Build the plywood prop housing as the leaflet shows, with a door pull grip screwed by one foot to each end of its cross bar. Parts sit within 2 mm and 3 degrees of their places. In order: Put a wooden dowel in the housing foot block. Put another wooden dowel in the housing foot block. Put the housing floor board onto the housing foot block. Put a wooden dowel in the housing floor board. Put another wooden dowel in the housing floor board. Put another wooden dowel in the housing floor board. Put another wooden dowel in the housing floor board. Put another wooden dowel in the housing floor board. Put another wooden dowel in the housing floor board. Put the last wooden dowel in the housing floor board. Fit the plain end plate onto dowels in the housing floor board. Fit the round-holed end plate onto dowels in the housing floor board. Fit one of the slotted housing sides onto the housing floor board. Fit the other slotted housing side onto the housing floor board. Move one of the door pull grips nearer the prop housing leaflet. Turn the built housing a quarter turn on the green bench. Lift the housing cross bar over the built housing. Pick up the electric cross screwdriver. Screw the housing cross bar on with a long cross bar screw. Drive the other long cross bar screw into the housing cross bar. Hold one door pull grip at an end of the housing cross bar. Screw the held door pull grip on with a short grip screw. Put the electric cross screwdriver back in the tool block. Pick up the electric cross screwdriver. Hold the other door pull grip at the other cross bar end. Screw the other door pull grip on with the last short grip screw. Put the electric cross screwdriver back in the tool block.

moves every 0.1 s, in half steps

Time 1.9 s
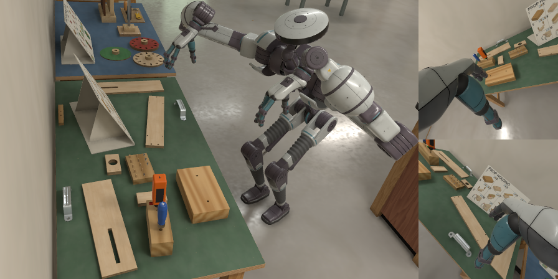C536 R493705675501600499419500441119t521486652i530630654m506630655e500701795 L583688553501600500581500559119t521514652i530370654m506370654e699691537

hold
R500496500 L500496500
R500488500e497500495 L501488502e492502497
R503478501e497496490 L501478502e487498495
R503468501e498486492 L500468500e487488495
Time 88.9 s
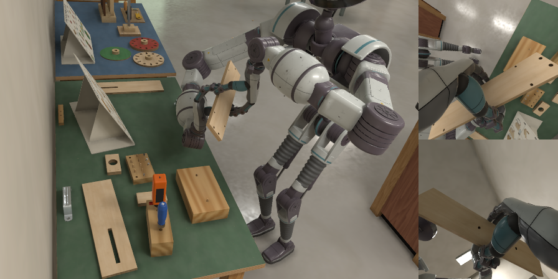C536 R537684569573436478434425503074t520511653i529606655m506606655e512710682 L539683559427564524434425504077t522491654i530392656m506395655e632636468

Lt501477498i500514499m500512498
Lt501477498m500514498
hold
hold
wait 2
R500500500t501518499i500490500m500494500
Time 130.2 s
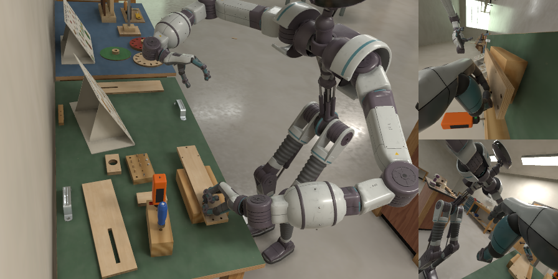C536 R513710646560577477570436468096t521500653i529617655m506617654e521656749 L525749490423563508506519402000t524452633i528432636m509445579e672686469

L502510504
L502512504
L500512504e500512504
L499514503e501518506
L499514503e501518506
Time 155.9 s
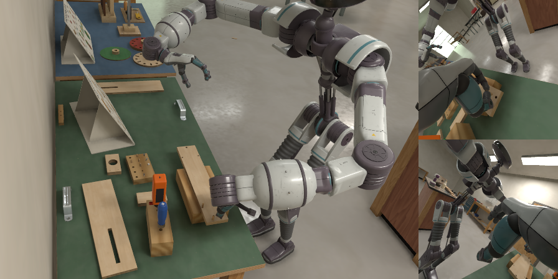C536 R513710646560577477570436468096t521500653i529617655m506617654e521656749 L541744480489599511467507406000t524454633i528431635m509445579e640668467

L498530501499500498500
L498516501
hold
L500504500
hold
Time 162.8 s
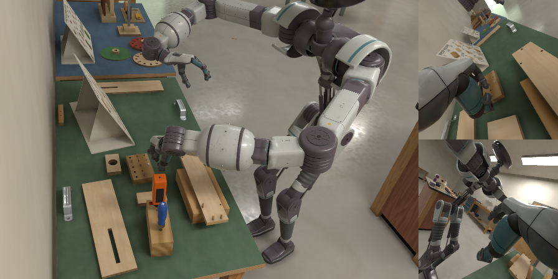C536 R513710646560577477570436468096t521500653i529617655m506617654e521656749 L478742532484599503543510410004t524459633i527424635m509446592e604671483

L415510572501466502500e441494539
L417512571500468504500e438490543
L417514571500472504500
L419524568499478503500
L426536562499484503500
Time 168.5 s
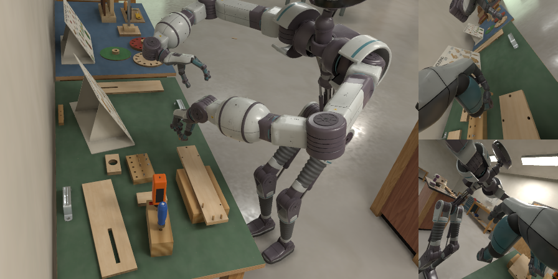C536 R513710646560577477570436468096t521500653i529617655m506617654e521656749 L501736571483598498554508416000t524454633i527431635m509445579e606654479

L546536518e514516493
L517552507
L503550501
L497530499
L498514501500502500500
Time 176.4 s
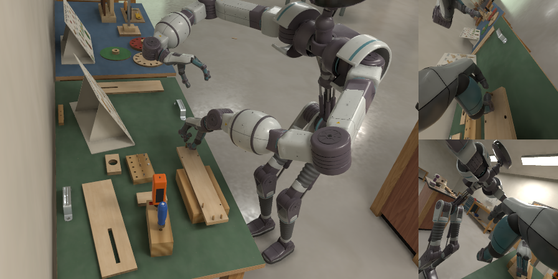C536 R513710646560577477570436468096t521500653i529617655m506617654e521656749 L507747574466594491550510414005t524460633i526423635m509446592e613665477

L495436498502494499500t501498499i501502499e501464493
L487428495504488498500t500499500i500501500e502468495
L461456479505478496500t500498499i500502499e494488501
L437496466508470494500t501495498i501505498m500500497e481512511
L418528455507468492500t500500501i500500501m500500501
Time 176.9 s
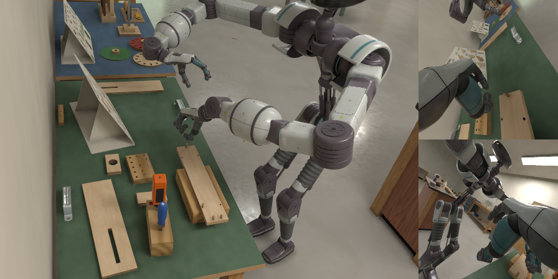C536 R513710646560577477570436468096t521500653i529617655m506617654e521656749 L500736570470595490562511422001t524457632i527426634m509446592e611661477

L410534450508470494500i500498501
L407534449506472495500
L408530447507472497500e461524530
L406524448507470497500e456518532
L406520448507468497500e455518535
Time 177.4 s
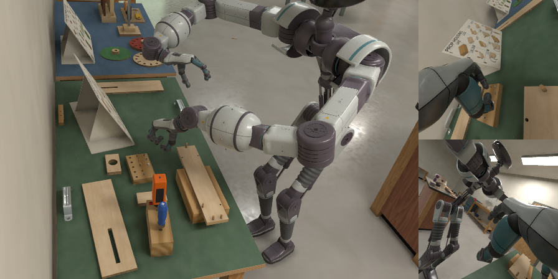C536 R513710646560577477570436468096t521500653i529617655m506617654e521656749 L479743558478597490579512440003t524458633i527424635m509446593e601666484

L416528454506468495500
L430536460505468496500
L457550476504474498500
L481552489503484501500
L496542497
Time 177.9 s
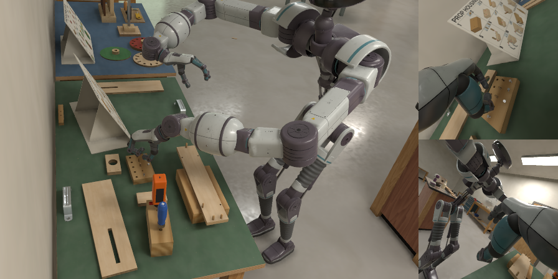C536 R513710646560577477570436468096t521500653i529617655m506617654e521656749 L462753549486599492592510463003t524458633i527424635m509446593e593674492

L500528500
L500516500498500501500
L500510500
hold
hold
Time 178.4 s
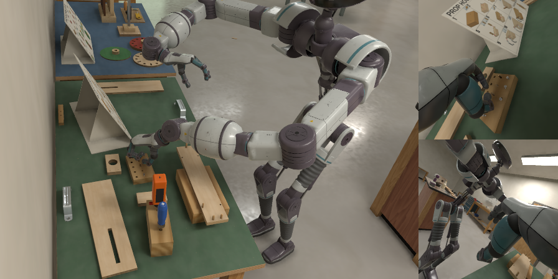C536 R513710646560577477570436468096t521500653i529617655m506617654e521656749 L462757549485598491592511463003t524458633i527424635m509446593e593677493

hold
L500514500
L498526501e496508506
L499530503e496510506
L498520501e498508505
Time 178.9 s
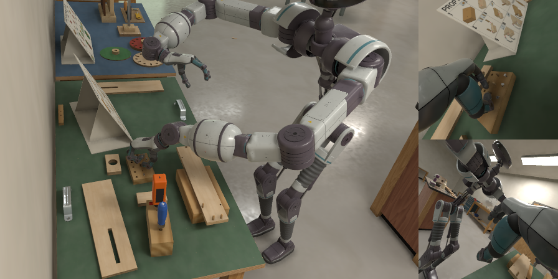C536 R513710646560577477570436468096t521500653i529617655m506617654e521656749 L462762549485598491592511463003t524458633i527424635m509446593e592678494

L501514502e500508504
L500506500
hold
L500502500
Lt500498500i500502500
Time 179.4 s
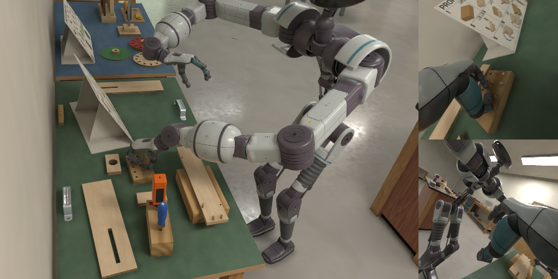C536 R513710646560577477570436468096t521500653i529617655m506617654e521656749 L462763549485598491592511463003t524458633i527424635m509446593e592679495

Lt500495500i500505500
hold
Lt500496500i500505500
Lt500497500i500505500
Lt500497500i501505500
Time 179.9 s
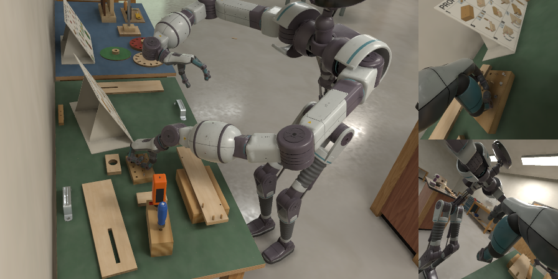C536 R513710646560577477570436468096t521500653i529617655m506617654e521656749 L462763549485598491592511463000t524453634i527430636m509446593e592679495

Lt500500499i500501499m500500499
Lt501497497i501503497m500500496
Lt501495496i501505496m500501496
Lm500501496
Lt501495498i501505498m500500496
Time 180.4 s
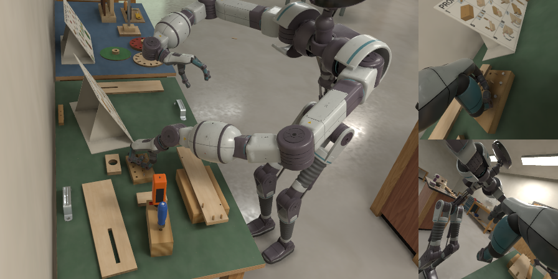C536 R513710646560577477570436468096t521500653i529617655m506617654e521656749 L462763549485598491592511463000t524453632i527431634m509447589e592680495

Lt501496499i501504499m500500496
Lt500498500i500502500m500500496
Lt501499500i500501500m500500496
Lm500500496
Lt501498499m500499497
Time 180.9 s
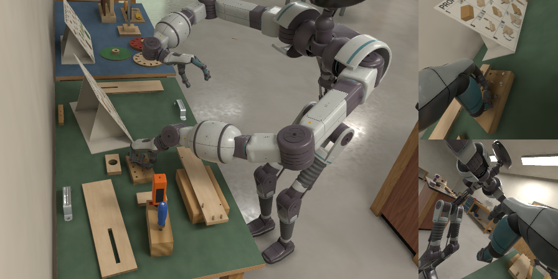C536 R513710646560577477570436468096t521500653i529617655m506617654e521656749 L462763549485598491592511463000t524453633i527431635m509446583e592679495

Lt500497499i500502499
hold
hold
L500488500
L500474500
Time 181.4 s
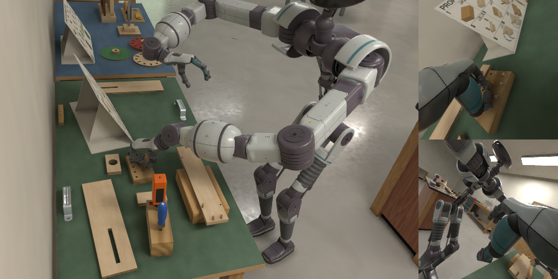C536 R513710646560577477570436468096t521500653i529617655m506617654e521656749 L462762549485598491592511463000t524453633i527431635m509445581e592679495

L500458500
L504454498
L517442490e515464475
L534434475500504500500e532454460
L562448457500512500500t501497499e558456445
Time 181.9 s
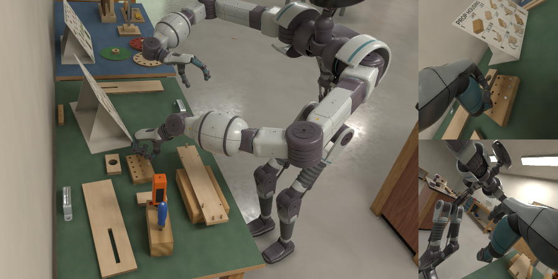C536 R513710646560577477570436468096t521500653i529617655m506617654e521656749 L465749547484598491592511463000t524453633i527431635m509445581e596672489

L583472442499520498500i500503499m500499499
L595490434501528497500t501496498i501504498m500499498
L594492433501534497500t501495498i501505498
L594492433501536497500
L595492434500536496500t501494497i501506497m500500499e588488458
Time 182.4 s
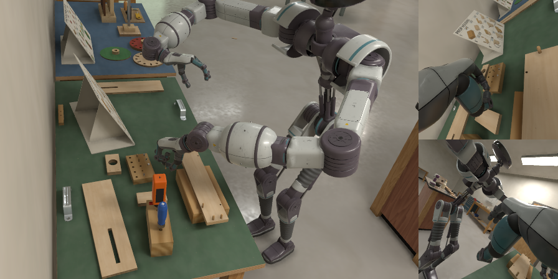C536 R513710646560577477570436468096t521500653i529617655m506617654e521656749 L490744530483598494578510439000t524453633i528431635m509444580e618665474

L595490434500536496500e586496463
L593486435500538496500e585504470
L593484435501538497500e584510475
L592480433501536497500e579504480
L593480435500536496500e574500482
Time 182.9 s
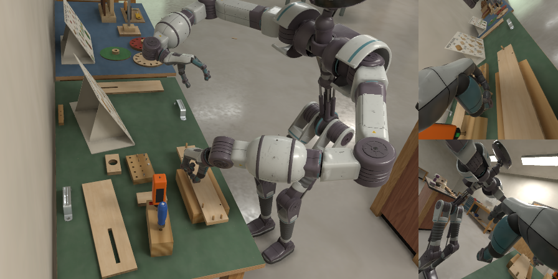C536 R513710646560577477570436468096t521500653i529617655m506617654e521656749 L514740513482598498555509417000t524453632i527432635m509444579e641665467

L593478435500536496500e569496487
L591476436500534496500e565492489
L591478436500530496500e562490490
L585500441500522496500e561496493
L573520449501514497500e554500496
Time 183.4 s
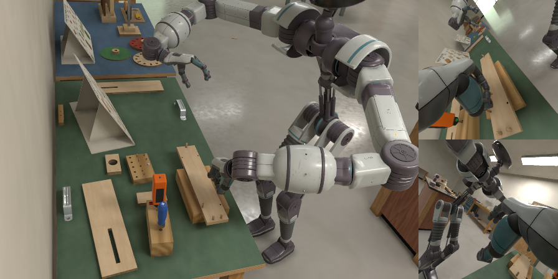C536 R513710646560577477570436468096t521500653i529617655m506617654e521656749 L537736498483599502533507406000t524453632i527432635m509444579e659663464

L545544469
L518554487
L500548500t502494498i501505498
L496532500t501497499i500503499
L498516501t501498499i500502499
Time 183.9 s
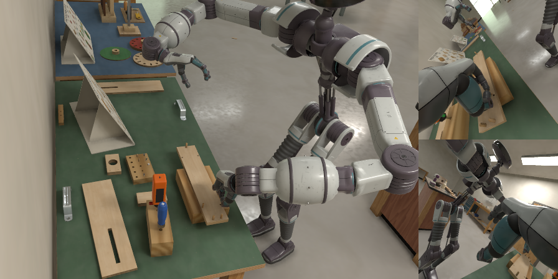C536 R513710646560577477570436468096t521500653i529617655m506617654e521656749 L541746495485599503532508405000t524453633i527431635m509444579e662667464

L502508499m500500501
L502502499498500501500m500500502
hold
hold
L498504501
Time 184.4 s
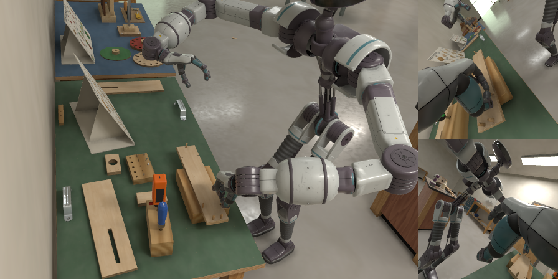C536 R513710646560577477570436468096t521500653i529617655m506617654e521656749 L541747495484599502532507405000t524453633i527431635m509444581e662667464

L498506501
L499508503
L500506500
L500506500
L500506500
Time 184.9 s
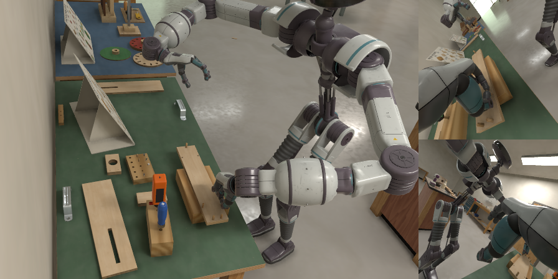C536 R513710646560577477570436468096t521500653i529617655m506617654e521656749 L541748495484599502532507405000t524453633i527431635m509444581e661668464

L500508500
L502508499
Lt501497499
Lt501496499i501503499
Li501504498m500500499
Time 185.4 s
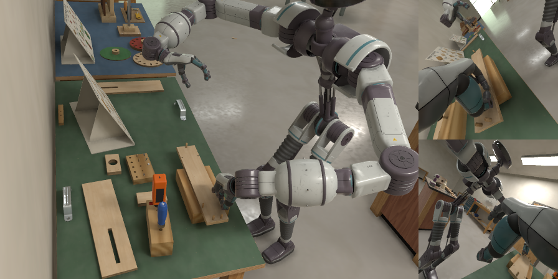C536 R513710646560577477570436468096t521500653i529617655m506617654e521656749 L541749495484599502532507405000t524453633i528432635m509444581e661669465

Lt501495498i501505498
Lt501494498m500500498
Li501506497
hold
L498502501
L498504501499500498500i500504498
Lt501495498
Li501504498
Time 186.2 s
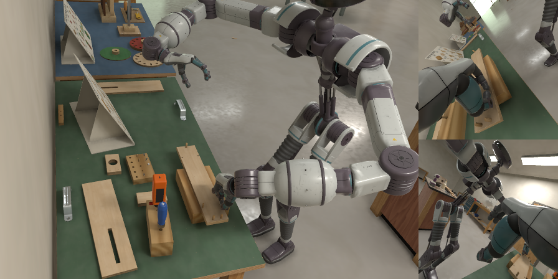C536 R513710646560577477570436468096t521500653i529617655m506617654e521656749 L541750495485599502532507405000t525453633i528432635m509444579e661669465

Lt502494498i501505498
Lt502494497
Li501505497
L500500500
L500496500
Lt501495498i501504498
L499496503t501497499i500503499
Lt501496499
Lt501497499
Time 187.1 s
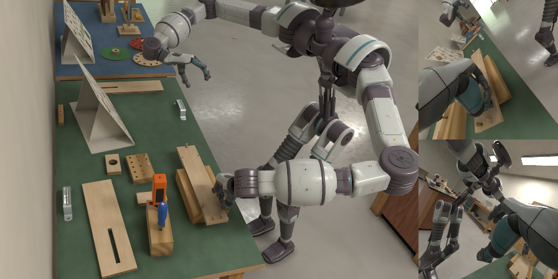C536 R513710646560577477570436468096t521500653i529617655m506617654e521656749 L541749495485599502532507405000t525453633i527432635m509444579e661669465

L500498500t501494497i501505497m500500501
Lt502488494i502510494m500500502
L500500500t503482490i504515490
L500506500t503478487i504519487
L500512500m500500499e496498500
L500518500t503478487i504520487
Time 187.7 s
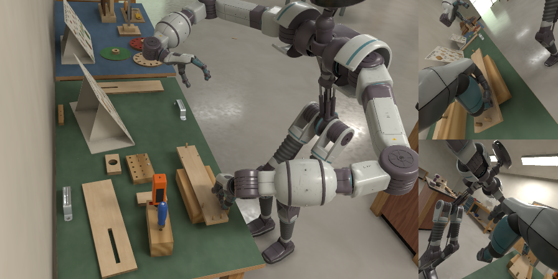C536 R513710646560577477570436468096t521500653i529617655m506617654e521656749 L541750495485599502532507405000t525452633i528432635m509444580e661669465

L500520500m500500498
L501520502i504520487
hold
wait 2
L500504500
L500498500t503483491i503516491
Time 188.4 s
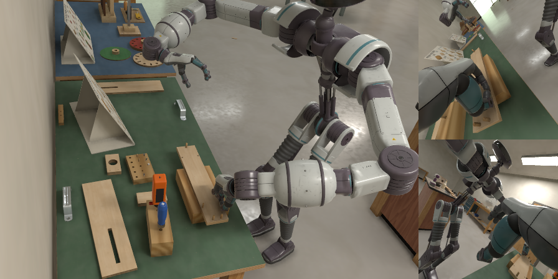C536 R513710646560577477570436468096t521500653i529617655m506617654e521656749 L541751495485599502532507405000t524452633i527432635m509444579e660669465

L500496500t501494497i501506497
Lt500501500i500500499
Li499499500
Lt500501500
Lt500501499i500499499
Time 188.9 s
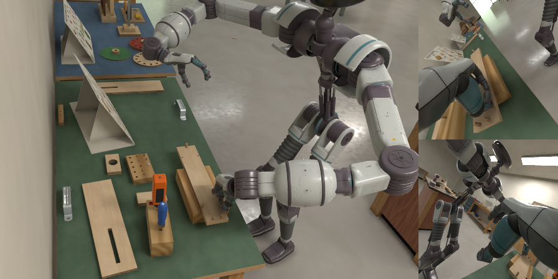C536 R513710646560577477570436468096t521500653i529617655m506617654e521656749 L541750495485599502532507405000t524454633i527431636m509444579e661669465

Lt500503499i500497499
Lt500506499i499493499m500501504
Lt500505500i499494500m500502508
Lt500502501m500501511
L500498500i500500501
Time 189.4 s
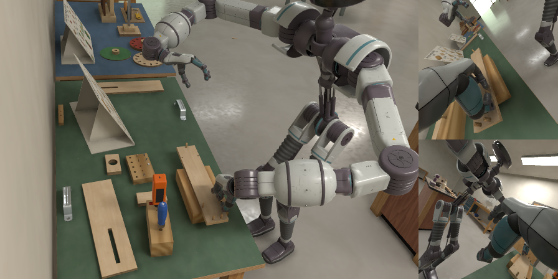C536 R513710646560577477570436468096t521500653i529617655m506617654e521656749 L541750495485599502532507405004t524460633i527424635m509446586e660669465

L500480500m499499506
L498458501
L494434505501496502500m500500502e506472495
L483426515503492501500m500500501e499470494
L455448535503486501500m500500501e475482499
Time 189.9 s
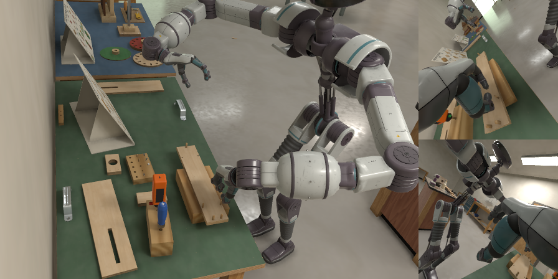C536 R513710646560577477570436468096t521500653i529617655m506617654e521656749 L540740496484599502533507406003t524459633i527425635m508446592e662664464

L428486554502484499500e446502504
L414510566500484500500e431510509
L412522567500486500500e424514512
L414520566501488502500e421512516
L416522565501488502500e423514519
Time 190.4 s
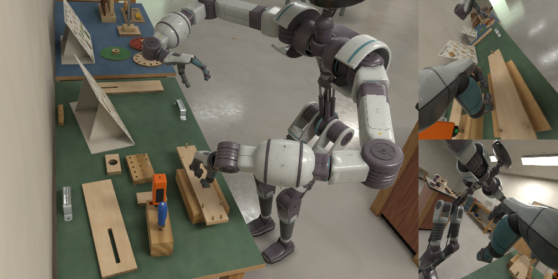C536 R513710646560577477570436468096t521500653i529617655m506617654e521656749 L521738510485599501545508411003t524459633i527425635m508446593e644665466

L416520565501488502500e420512523
L414518566501488502500e417510526
L412518567499488503500e416510529
L412514567499490503500e418508533
L415510568499490503500e418504537
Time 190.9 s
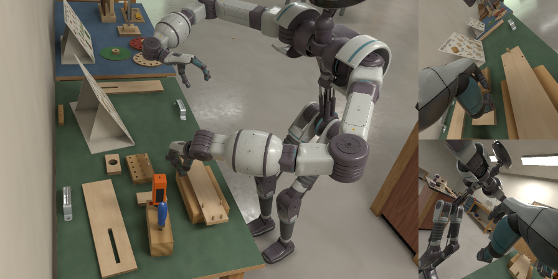C536 R513710646560577477570436468096t521500653i529617655m506617654e521656749 L497743528485599500555508417003t524459633i527425635m508446593e622668473

L414508566499488503500e417502540
L412508567502488504500e417502544
L413508568501488502500e417502549
L412504567499488503500e419496552
L415508568499486503500e420498556
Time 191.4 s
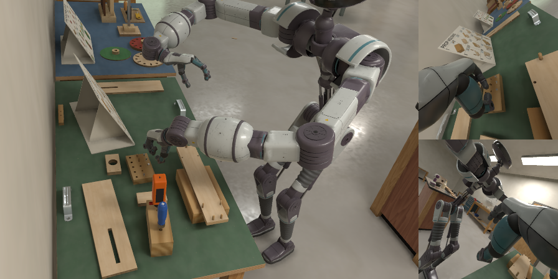C536 R513710646560577477570436468096t521500653i529617655m506617654e521656749 L474745545484599499563509423003t524459633i527425635m508446593e600668485

L418518564500482504500e424500559
L424528559502482504500e433504559
L451546537501486502500
L478554515499490503500
L496546500
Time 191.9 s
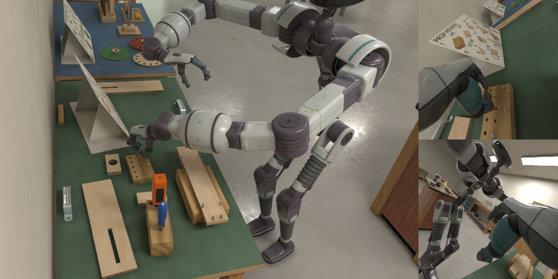C536 R513710646560577477570436468096t521500653i529617655m506617654e521656749 L459753557484599497572510431003t524459633i527425635m508446593e586671498

L499528498
L500514500
L501510502500500500500
L500504500
hold
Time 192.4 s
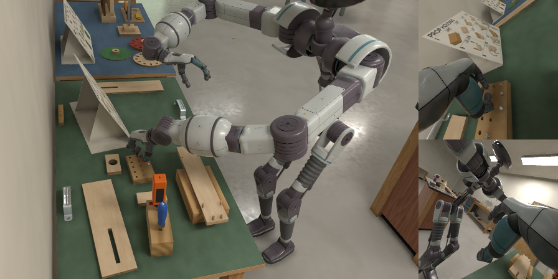C536 R513710646560577477570436468096t521500653i529617655m506617654e521656749 L459758557483599497573511432003t524459633i527425635m508446593e586673499

hold
hold
hold
L499512498
L499524498
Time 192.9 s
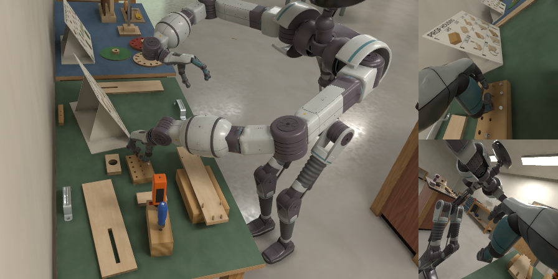C536 R513710646560577477570436468096t521500653i529617655m506617654e521656749 L459758557483598497573511432003t524459633i527425635m508446593e586674499

L499528498
L500522500
L500514500
L500508500
L500502500
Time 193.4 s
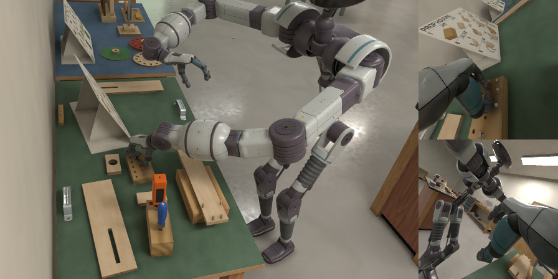C536 R513710646560577477570436468096t521500653i529617655m506617654e521656749 L459763556483599497573511432003t524459633i527425635m508446593e586677500

hold
hold
Lt500499500i500502500
Lt500495500i501505500
hold
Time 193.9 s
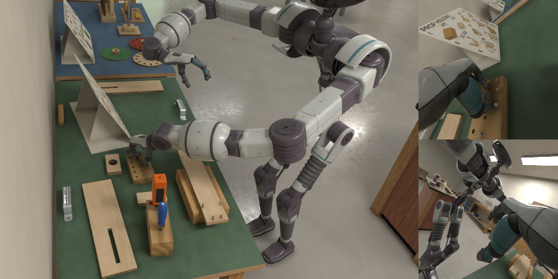C536 R513710646560577477570436468096t521500653i529617655m506617654e521656749 L459763556483599497573510432001t524457633i527427636m508446593e586677500

Li500505500
Lt500497500i500505500
Lt500502500i500502500
Lt500499499i500502499m500500499
Lt501496497i501503497m500500496
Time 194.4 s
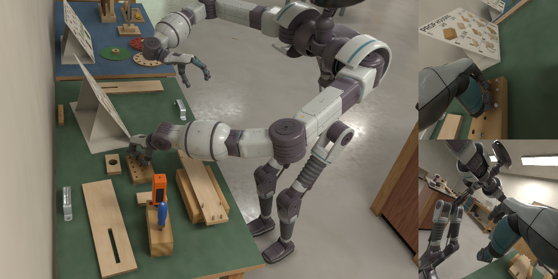C536 R513710646560577477570436468096t521500653i529617655m506617654e521656749 L459763557483599497573511432000t524455633i527431636m508446593e586677500

Lt501493497i501505497
Lm500500496
Lt500496499i500503499m500500496
Lt500499500i500501500m500500496
Lm500500496
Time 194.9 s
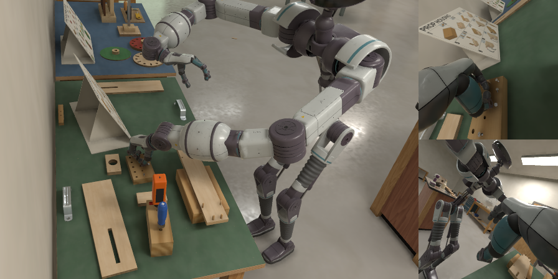C536 R513710646560577477570436468096t521500653i529617655m506617654e521656749 L459763556483599497573511432000t524453633i527432635m508446586e586677500

Lt501498499m500500496
Li501502499
hold
hold
hold
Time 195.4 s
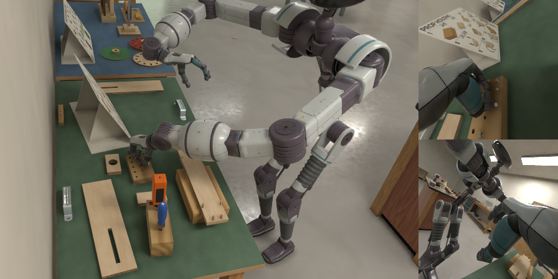C536 R513710646560577477570436468096t521500653i529617655m506617654e521656749 L459763556483598497573511432000t524454633i528432635m508446582e586677500

hold
L500488500e498484496
L500474500
L500458500
L505456502
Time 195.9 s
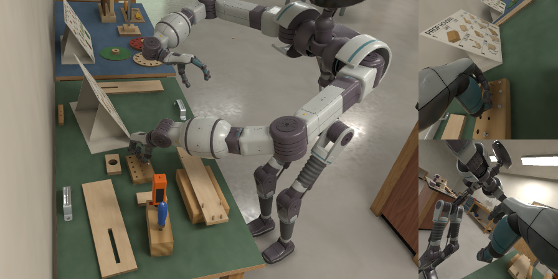C536 R513710646560577477570436468096t521500653i529617655m506617654e521656749 L459759556483598497573511432000t524454633i528432635m508446582e586674499

L515440499499510498500
L533432500499520498500
L566444499499528498500i500503499e541478456
L593462500499530498500t501496499m500499499e558482445
L607470497499530498500t501496498i500504498m500499498e568488443
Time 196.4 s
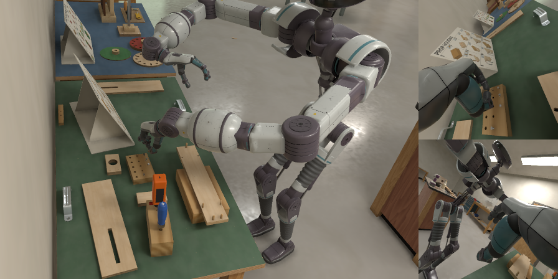C536 R513710646560577477570436468096t521500653i529617655m506617654e521656749 L471745557483598498560509421000t524454633i528432635m508445582e594667489

L608468499499528498500t501495498m500499497e569490449
L606462500498528496500t501495498i501505498e567486455
L603464502500528496500t501494497i501506497e562486459
L591482501500532496500e550498469
L573504500500532496500
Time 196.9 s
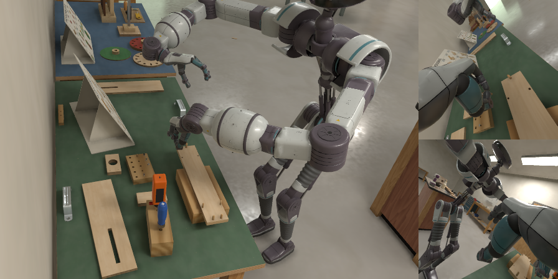C536 R513710646560577477570436468096t521500653i529617655m506617654e521656749 L498737557483599501538508408000t524453632i527432635m508444579e611664478

L542530500500522496500
L515552499
L502550499t501495498i501505498
L498530501t500497499i500503499
L500514500i500502499m500500501
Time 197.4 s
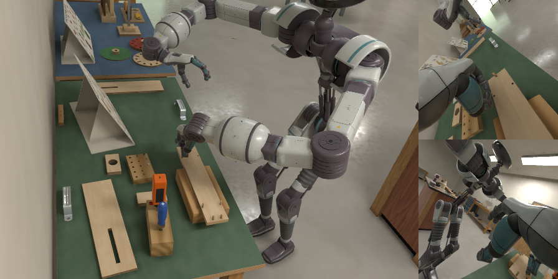C536 R513710646560577477570436468096t521500653i529617655m506617654e521656749 L503745557485599503529507405000t524453633i527432635m508444579e613671478

L500508500
Lt501497499m500500502
hold
hold
L502502499
